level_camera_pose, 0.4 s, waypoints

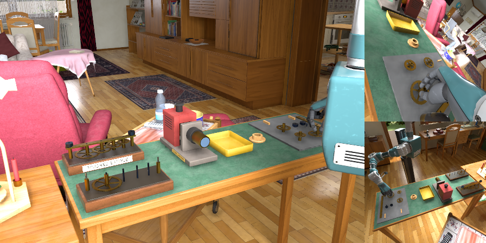R 527 509 1326, -1 100 0, -87 0 48, 6, tips 15 37 125, 24 57 126, 6 60 125, -10 40 66, -21 39 60. Base. Camera 553, 0 34 94, 100 1 0
R632627582499600500413500548006t500500500i500500500m500500500r500500500l500500500 B500500500

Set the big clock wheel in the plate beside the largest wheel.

R632627582499600500413500548000t501509498i499496499m500497499r500500499l500500499
